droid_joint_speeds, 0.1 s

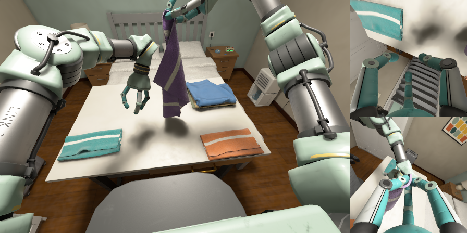R joints 98 25 -53 54 -86 107 -170, 593 -64 1345, -5 91 -40, 100 3 -4, 0, tips 0 -7 147, 0 8 144, -7 3 148. L joints 107 1 -126 56 -99 126 -49, 530 104 1037, -35 33 -88, 57 -67 -48, 50, tips 0 33 146, 29 -17 146, -29 -16 146. Torso joints 400. Base. Head -8 48. Camera 106 -11 1432, 66 -9 -75, -14 -99 0

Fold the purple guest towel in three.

[0.00, 0.00, 0.00, 0.00, 0.00, 0.00, 0.00, 0.71, 0.000, 0.000, 0.000, 0.000, 0.000, 0.000, 0.000, 0.000, 0.000, 0.00, 0.00, 0.00, 0.00, 0.00, 0.00, 0.00, 0.65, 0.000, 0.000, 0.000, 0.000, 0.000, 0.000, 0.000, 0.000, 0.000, 0.000, 0.000, 0.000, 0.00, 0.00, 0.00]
